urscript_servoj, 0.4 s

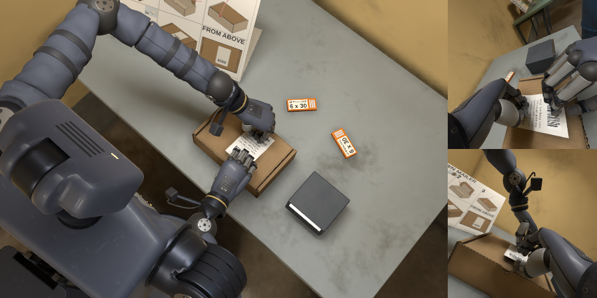R joints -26 21 -39 122 105 38 -93, 380 -74 101, 67 18 -72, 74 -5 67, 15, tips 15 32 124, 21 62 126, 4 62 126, -13 62 122, -28 64 109. L joints 82 15 -118 90 71 -20 22, 467 -87 86, -7 -10 -99, -38 92 -6, 0, tips 15 -42 121, 22 -52 125, 4 -46 123, -12 -49 121, -28 -53 109. Torso joints 780. Base. Camera 32 -281 1332, 27 19 -94, 58 -82 0
servoj([-0.4460, 0.3623, -0.6726, 2.1293, 1.8305, 0.6550, -1.6153]) # right
rq_move(215) # right
set_thumb([0.015, 0.032, 0.124]) # right
set_index([0.021, 0.062, 0.126]) # right
set_middle([0.004, 0.062, 0.126]) # right
set_ring([-0.013, 0.062, 0.122]) # right
set_little([-0.028, 0.064, 0.109]) # right
servoj([1.4319, 0.2618, -2.0540, 1.5793, 1.2386, -0.3520, 0.3875]) # left
rq_move(255) # left
set_thumb([0.015, -0.042, 0.121]) # left
set_index([0.022, -0.052, 0.125]) # left
set_middle([0.004, -0.046, 0.123]) # left
set_ring([-0.012, -0.049, 0.121]) # left
set_little([-0.028, -0.053, 0.109]) # left
set_torso([0.780])
set_base([0.000, 0.000, 0.0000])

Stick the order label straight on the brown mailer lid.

servoj([-0.4482, 0.3644, -0.6720, 2.1330, 1.8341, 0.6560, -1.6173]) # right
rq_move(214) # right
servoj([1.4224, 0.2538, -2.0689, 1.5609, 1.2647, -0.3440, 0.3625]) # left
set_index([0.021, -0.052, 0.125]) # left
set_middle([0.003, -0.050, 0.126]) # left
set_ring([-0.013, -0.052, 0.122]) # left
set_little([-0.028, -0.054, 0.109]) # left
set_base([0.000, 0.000, 0.0001])
